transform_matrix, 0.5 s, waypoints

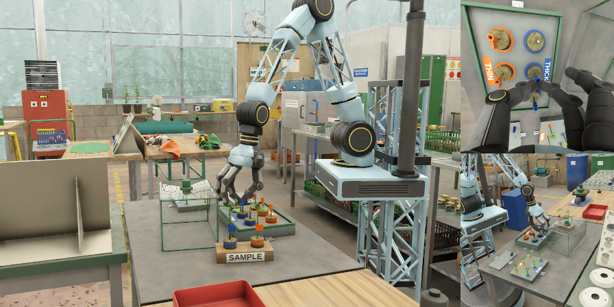R 498 255 94, 13 9 -99, 95 28 15, 0, tips 0 -11 174, 30 61 178, 0 10 177, -30 61 178. Base. Camera 549 1517 451, -1 -99 -16, -100 1 -1
matrix: -0.294 0.947 0.133 0.498 0.955 0.284 0.089 0.255 0.047 0.153 -0.987 0.094; gripper: 0.000; thumb: 0.000 -0.011 0.174; index: 0.030 0.061 0.178; middle: 0.000 0.010 0.177; ring: -0.030 0.061 0.178
base: 0.000 0.000 0.000

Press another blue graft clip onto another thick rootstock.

matrix: -0.294 0.947 0.132 0.498 0.955 0.284 0.089 0.255 0.047 0.153 -0.987 0.094; gripper: 0.017; thumb: 0.000 -0.024 0.173; middle: 0.000 0.017 0.176
